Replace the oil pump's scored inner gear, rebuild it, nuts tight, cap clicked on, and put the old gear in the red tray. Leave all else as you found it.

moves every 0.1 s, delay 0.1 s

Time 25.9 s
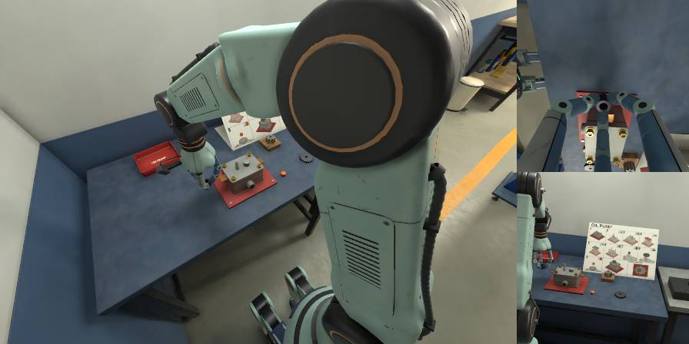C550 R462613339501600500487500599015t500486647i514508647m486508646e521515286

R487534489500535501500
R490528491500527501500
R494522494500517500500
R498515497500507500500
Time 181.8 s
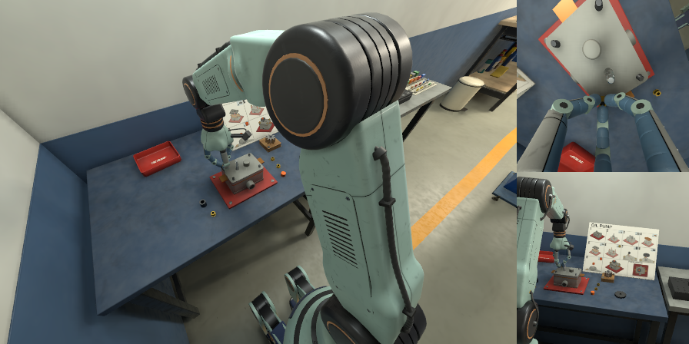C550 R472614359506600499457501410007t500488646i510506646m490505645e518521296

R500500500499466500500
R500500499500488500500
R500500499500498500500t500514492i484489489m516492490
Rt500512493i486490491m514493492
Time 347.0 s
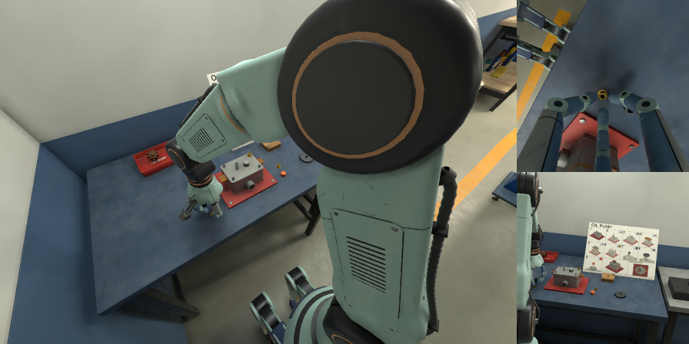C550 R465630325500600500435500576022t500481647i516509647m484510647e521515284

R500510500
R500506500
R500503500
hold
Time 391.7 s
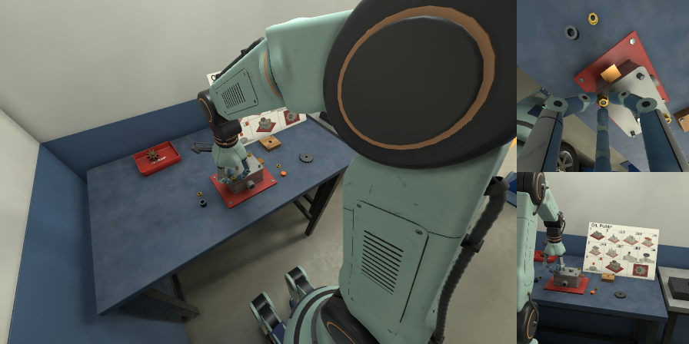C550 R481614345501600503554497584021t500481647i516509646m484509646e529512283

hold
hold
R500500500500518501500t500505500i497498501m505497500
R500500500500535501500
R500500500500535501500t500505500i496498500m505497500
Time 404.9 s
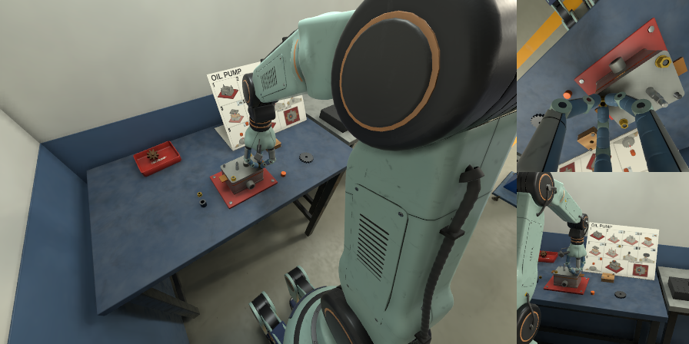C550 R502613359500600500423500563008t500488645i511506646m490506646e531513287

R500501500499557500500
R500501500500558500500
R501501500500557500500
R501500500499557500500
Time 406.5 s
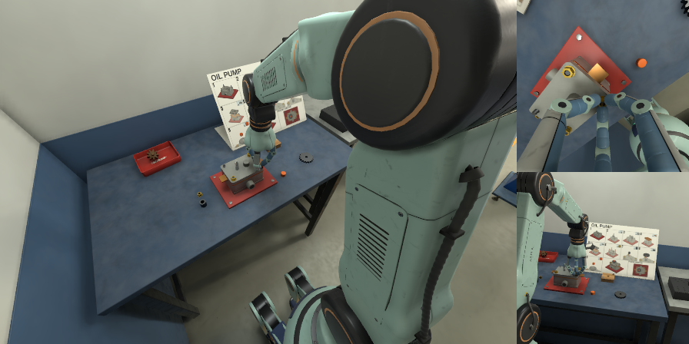C550 R502613359500600500573500432008t500487646i510506646m489506646e531513287

hold
R500498501500475500500t500504499i495497498m505497498
R500494501500450500500t500499500i499500500m501500500
R500489500500441500500t500498500i502501500m499501500
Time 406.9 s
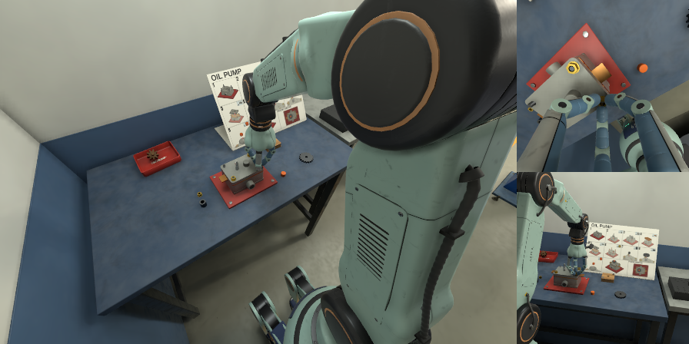C550 R502613359500600500588500452010t500487646i510506646m488505646e531513287

R500486500501441500500t500496499i504501499m498502499
R500491500501441500500t500497500i505502500m496503500
R500496500500440500500t500497501i504502501
R500500500500441500500i503502501
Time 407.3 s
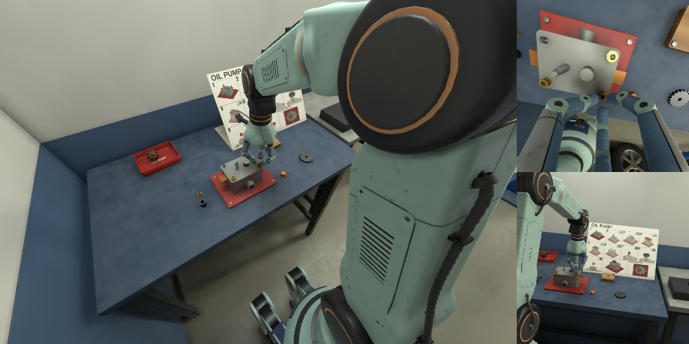C550 R502609359500600500592500539016t500484646i514508646m486508646e532512285

R500500500500441500500
R500500500501441500500t500499500m499501500
R500500500501441500500
R500500500500440500500
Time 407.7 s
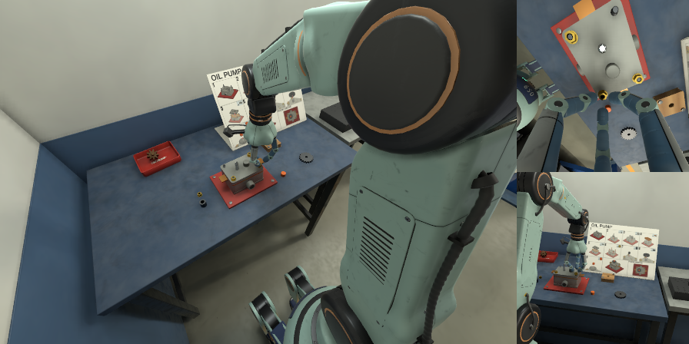C550 R502608359500600500538500592020t500482646i516509646m485509646e532512285

R500500501500440500500
R500500501500441500500
R500500500500441500500
R500500499501441500500
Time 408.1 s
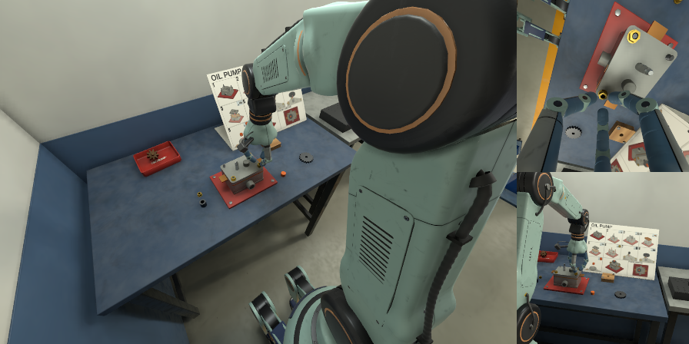C550 R502608359500600500442500581021t500482646i516509647m484509646e532512285

R500500500501441500500
R499500500500440500500
R499500500500440500500
R500500500501441500500
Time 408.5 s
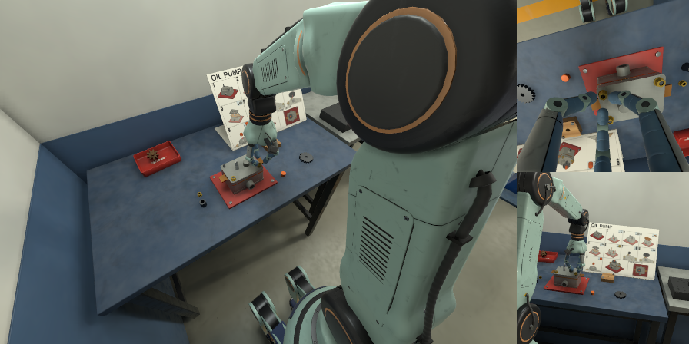C550 R502608359500600500400500505021t500481646i516509647m484509646e532512285

R501501500501441500500
R500506500501441500500
R500510500500440500500
R500511500500441500500
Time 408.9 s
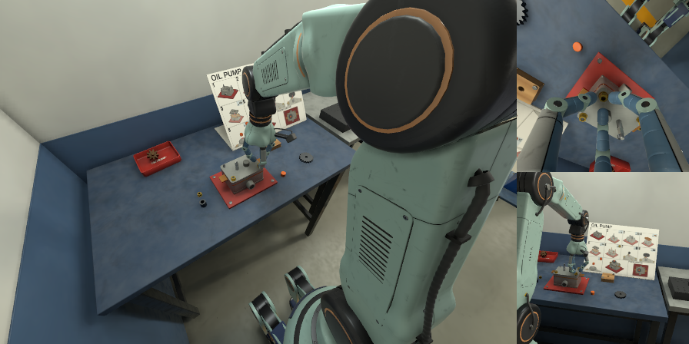C550 R502610359500600500433500425021t500481646i516509647m484509646e532512286

R500510500501445500500
R500506500501466500500
R500502499500488500500
R500500500500498500500
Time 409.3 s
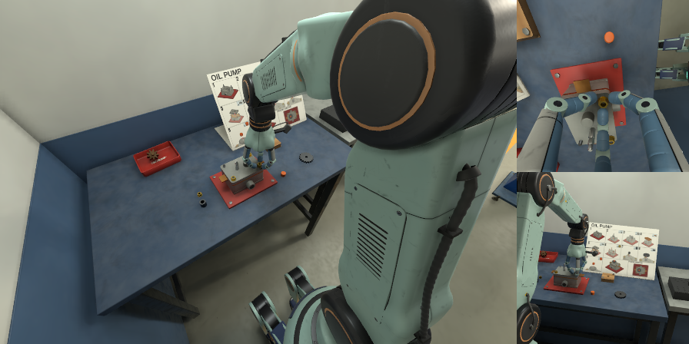C550 R502614359500600500491500400021t500481646i516509647m484509646e531513287

R500500500
Rt500504500i496498500m503498500
R500500500500502500500
R500500500500508500500t500505500i496497500m503498500
R500500500500528500500t500504500i497498500m504498500
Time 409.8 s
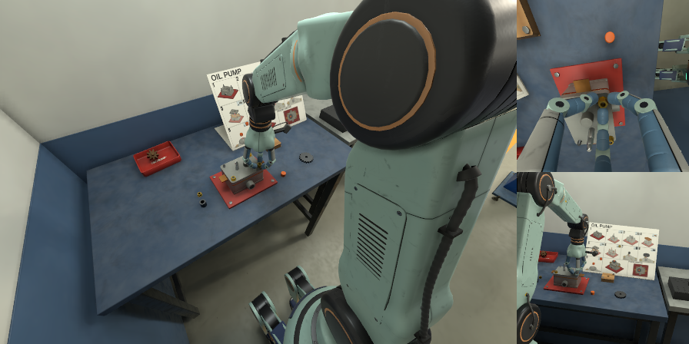C550 R502614359500600500491500400016t500484646i513508647m486508646e531513287

R500500500500548500500t500502499i497498498m503498499
R500500500499557500500t500510495i486492492m513492493
R500500500499558500500t500518489i476487483m522487484
R500500500500559500500t500521487i473486479m525485480
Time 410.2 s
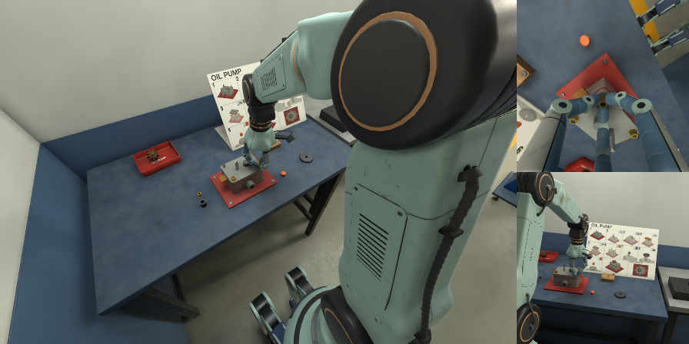C550 R502614359500600500435500424010t500487646i511506646m489507646e531513287

R500499500500559500500t500519488i474486480m524486481
R500499500499560500500
R500499501499559500500t500520487i473485479m525485480
R500499501500558500500t500521487i472485478m525485480
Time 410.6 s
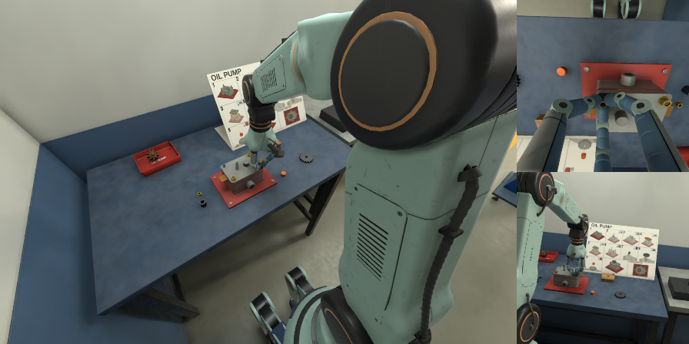C550 R502614359500600500400500503007t500489645i510505645m490506645e531513287

R500499500500559500500t500522486i471485477
R500499500499559500500m525484480
R500499500499559500500
R500499500500559500500
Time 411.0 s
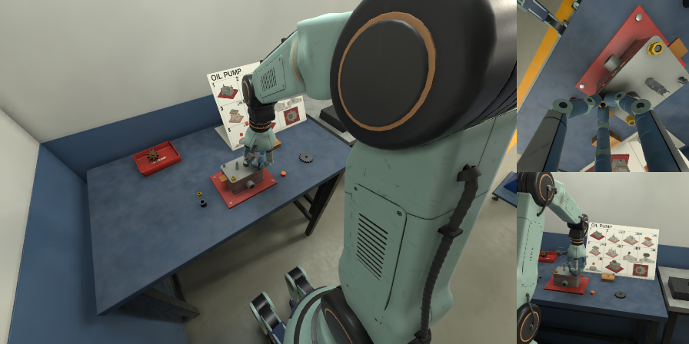C550 R502614359500600500439500579007t500489645i510505645m491506644e531513287

R500499500500558500500
R500499501500559500500
R500499501500559500500
R501499500500559500500
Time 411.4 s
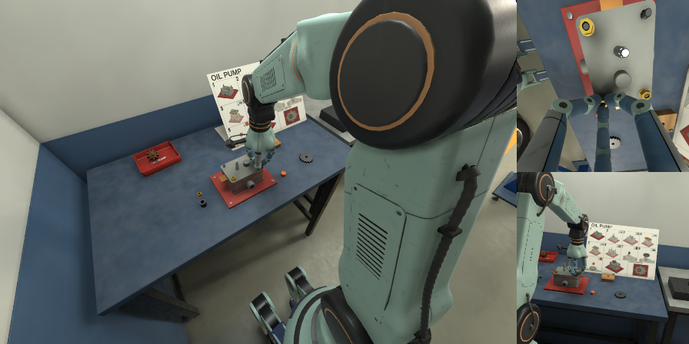C550 R502614359500600500523500597006t500489645i510505645m491506644e531513287

R501499500500559500500
R500499500500558500500
R500499500500559501500i473485478m524484480
R501499500500559501500
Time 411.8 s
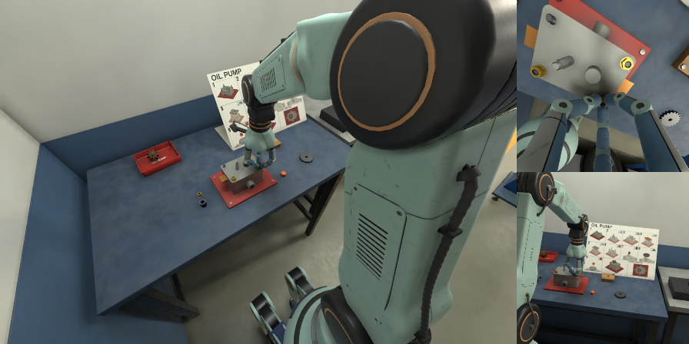C550 R502614359500600500590499543006t500489645i510505645m490506645e531513287

R501499500499559500500
R500499500499559500500
R500499500500555500500
R500499500500534500500
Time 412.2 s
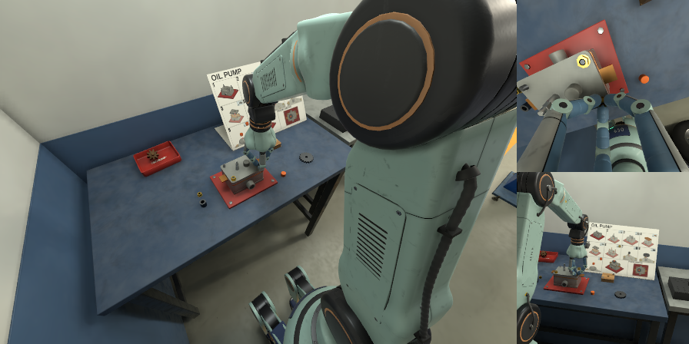C550 R502614359500600500590500457007t500489645i510505645m490506645e531513287

R500499500500512500500
hold
hold
hold
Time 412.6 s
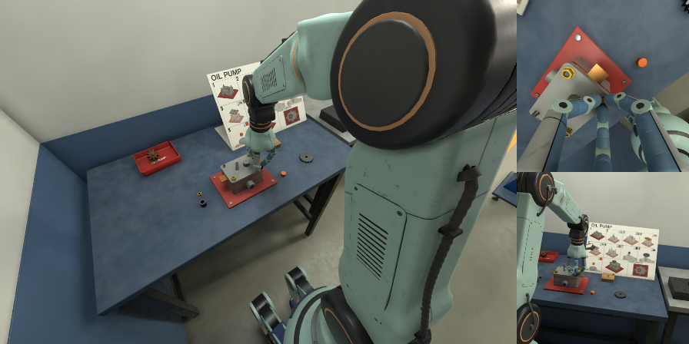C550 R502614359500600500573500432007t500489645i510505645m490506645e531513287

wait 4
R500496500t500512494i485491491m513491492
R500494500500496500500t500499500i499500500m501500500
R500492500500475500500t500498500i502501500m499501500
R500491500500453500500t500497499i503501499m498501499
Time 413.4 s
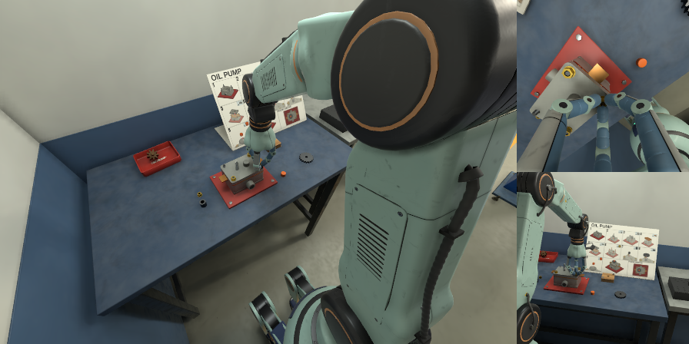C550 R502613359500600500575500434009t500488646i511506646m489506646e531513287

R500492500500443500500t500497500i503502500
R500491500501440500500t500497501i504502501m497502501
R500494500501441500500t500497501i503502501m497502501
R500498500500441500500m497502501
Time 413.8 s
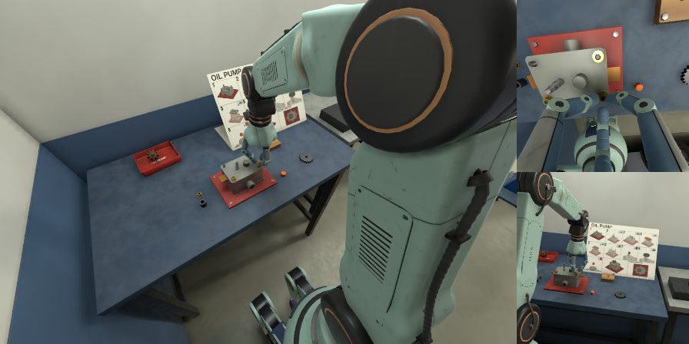C550 R502609359500600500600500507014t500485645i513507646m487507645e532512285

R500500500500440500500t500498501m498501501
R500500500500441500500
R501500500500442500500i501501500
R500500500501441500500
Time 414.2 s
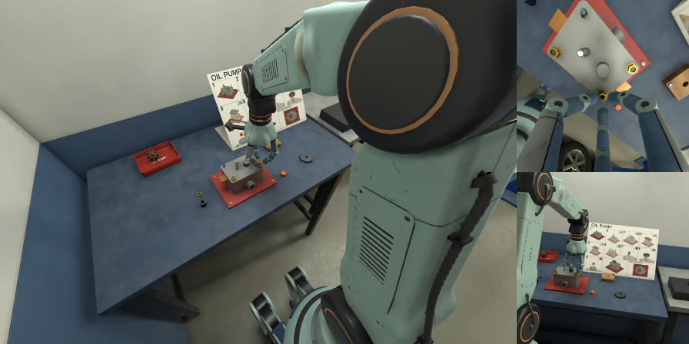C550 R502609359500600500557500582020t500482647i515509646m485509646e532512285

R500500500501440500500
R500500500500441500500
R500500500500441500500
R500500500500441500500
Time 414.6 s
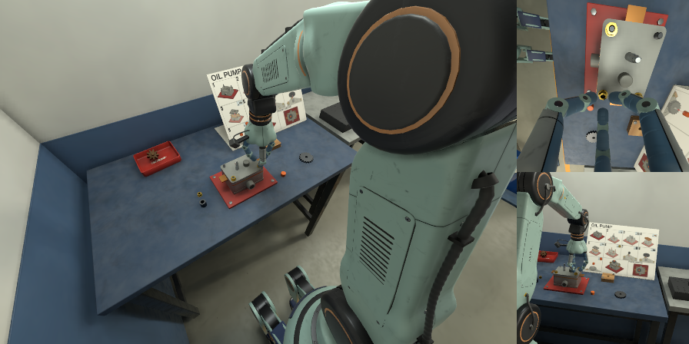C550 R502609359500600500472500596021t500482647i516509646m484509646e532512285

R500500500501440500500
R500500500501440500500
R500500500500440500500
R500500500500441500500
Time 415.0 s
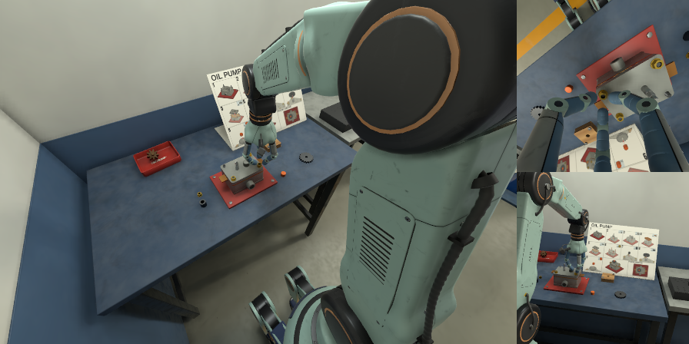C550 R502609359500600500407500538021t500482647i516509646m484509646e532512285

R500500500501441500500
R500501500501441500500
R500505500501440500500
R500510500501440500500
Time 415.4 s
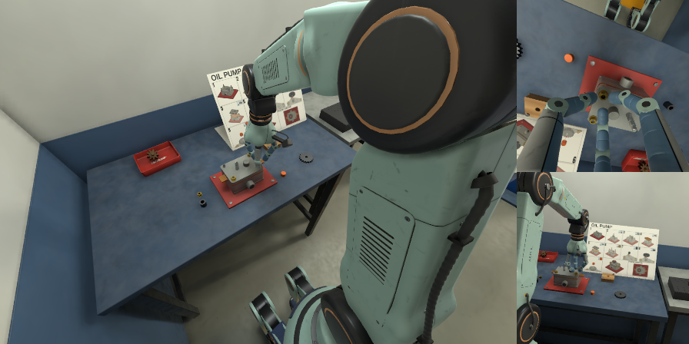C550 R502609359500600500412500452021t500482647i516509646m484509646e532512285

R500512500500441500500
R500510500500444500500
R500506500501465500500
R500502500501488500500
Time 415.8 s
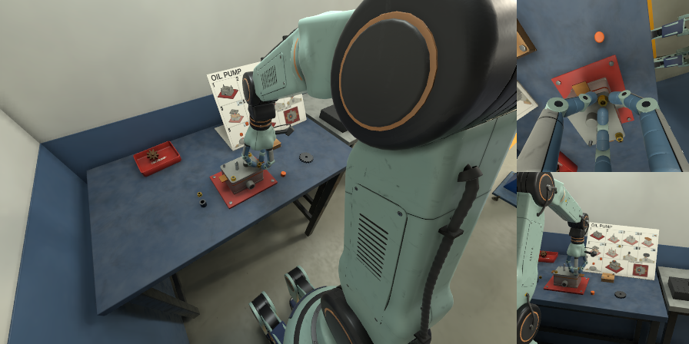C550 R502613359500600499481499402021t500482647i516509646m484509646e531513287

hold
R500500500
hold
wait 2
R500501500
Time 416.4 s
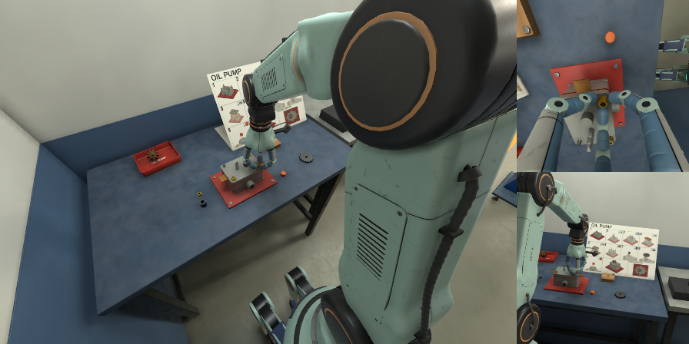C550 R502614359500600500492500400021t500482647i516509646m484509646e531513287

hold
hold
hold
R500500500500502500500t500505500i496498500m504498500
R500500500500508500500
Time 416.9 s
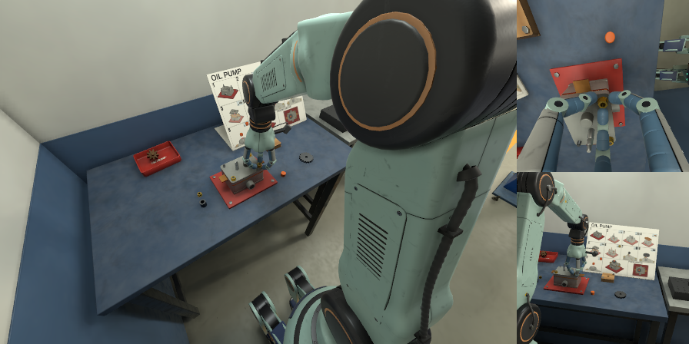C550 R502614359500600500492500400021t500482647i516509646m484509646e531513287

R500500500500527500500t500506500i496498500m504498500
R500500500499548500500t500501500m501499500
R500500500499557500500t500507496i492495495m509495495
R500500500499559500500t500515491i482490488m518489488
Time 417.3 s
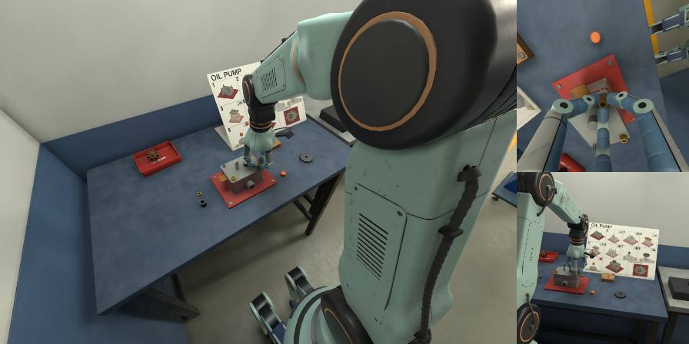C550 R502614359500600500454500411012t500487647i512507647m488508647e531513287

R500500500500559500500t500519489i477487484m523486483
R500499500500559500500t500520488i476487483m524485482
R500499500499559500500t500521487i475485481m526484480
R500499500499559500500
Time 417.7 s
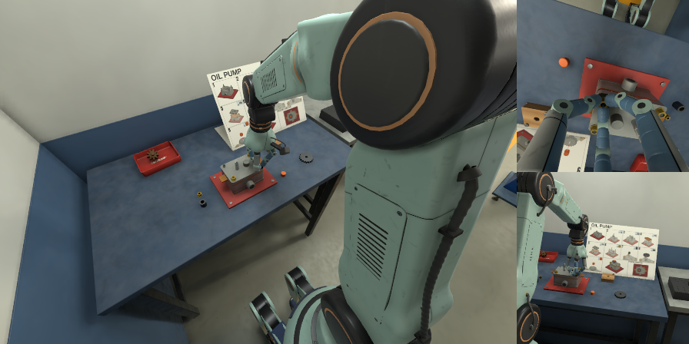C550 R502614359500600500402500480007t500489645i510506645m490506645e531513287

R500499500500560500500
R500499500500559500500i475486481m525485480
R500499500499559500500
R500499500499560500500i476487482m525485481
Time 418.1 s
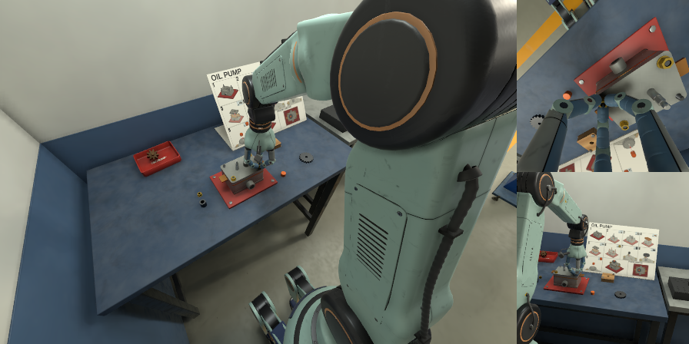C550 R502614359500600500423500563007t500489645i510506645m490506645e531513287

R500499500500559500500
R500499500500558500500
R500499500500558500500
R501499501500559500500
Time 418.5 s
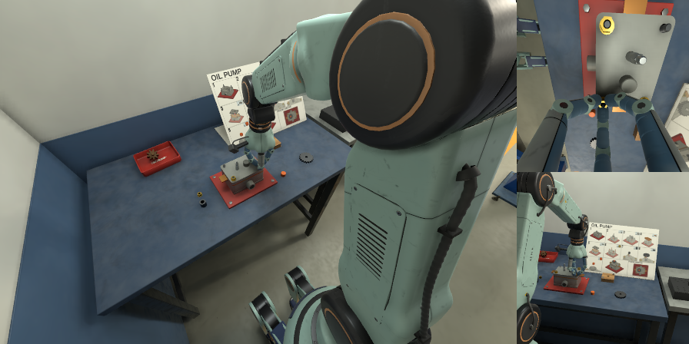C550 R502614359500600500490500599007t500489645i510506645m490506645e531513287

R501499500500559500500
R500499500500559500500
R500499500500559501500
R501499500500559501500
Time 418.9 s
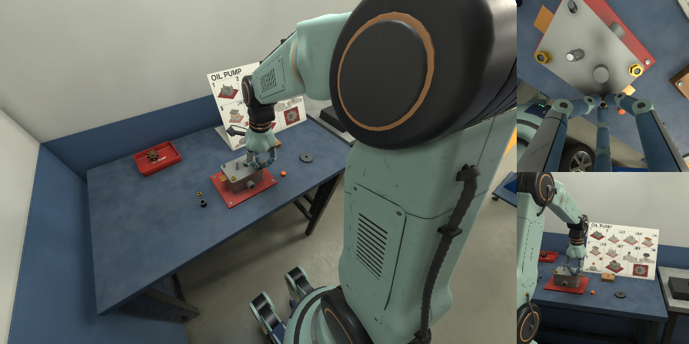C550 R502614359500600500578500562007t500489645i510506645m490506645e531513287

R501499500499559500500
R501499500499559500500
R501499500500559500500
R501499500500555500500
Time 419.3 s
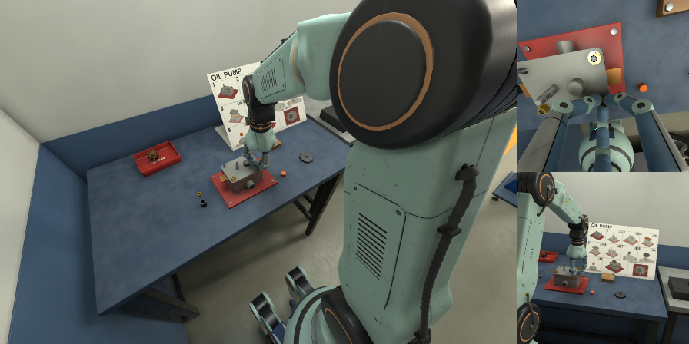C550 R502614359500600500598500478007t500489646i510506645m490506645e531513287

R500499500499535500500
Rt500520487i477487483m525486481
Rt500518489i480488486m522487484
Rt500514492i485491490m517490488
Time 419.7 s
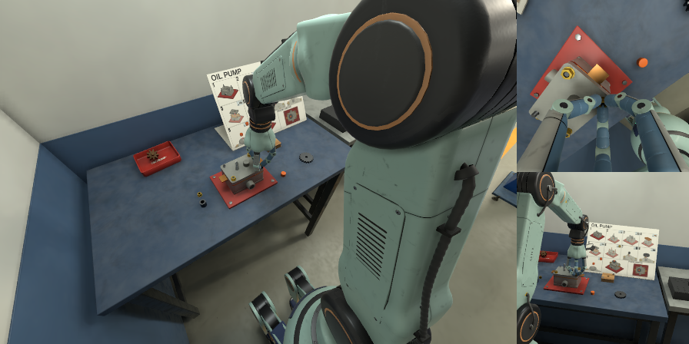C550 R502614359500600500573500432007t500489645i510506645m490506645e531513287

Rm518490488
hold
Ri484490490
hold
R501498500
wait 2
R500496500t500512494i487492492m515492491
R500494500500496500500t500504498i495497497m505497497
R501492500501476500500t500499500i501500500m499500500
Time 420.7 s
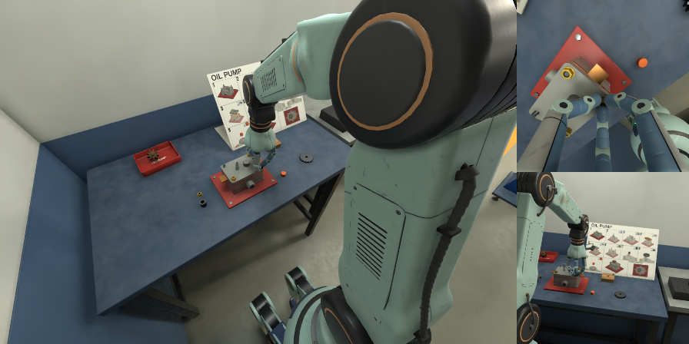C550 R502614359500600500573500432008t500488646i510506645m489506646e531513287

R501491500501453500500t500497500i502501500m497501500
R500492499500443500500t500495501i504503501m496502501
R499492500500440500500t500495501i504503501m496503501
R500494500501441500500i504502501
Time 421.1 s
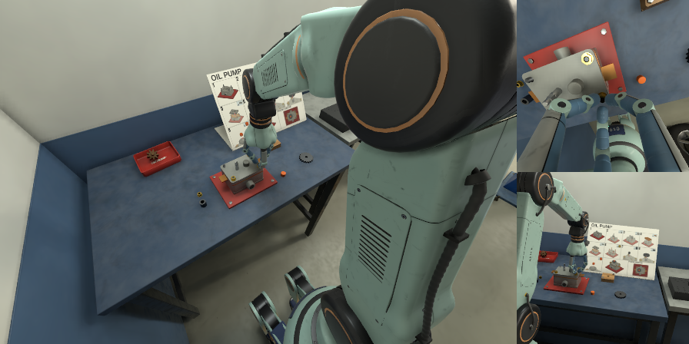C550 R502610359500600500599500484012t500486646i512507645m487507646e532512286

R500498500501441500500t500498500m498502500
R500500500500441500500i502501501
R500500501500440500500t500499500
R500500500500440500500
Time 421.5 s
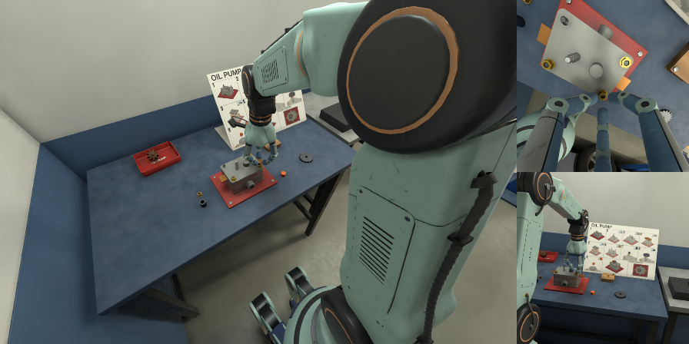C550 R502609359500600500574500567019t500482646i515509646m485509646e532512285

R500500500501441500500
R500500500501441500500
R500500500500441500500
R500500500500441500500
